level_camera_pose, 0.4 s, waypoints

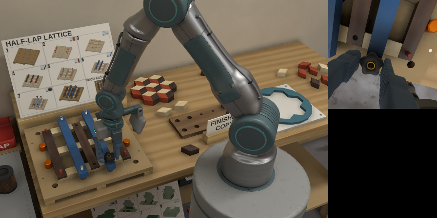R -144 978 1025, 0 100 1, 91 0 42, 39. Base. Camera 1077, 1 60 80, 100 -2 0
R464745506500600501591500542039 B500500500

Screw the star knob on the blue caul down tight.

R464745502500600501589501454031
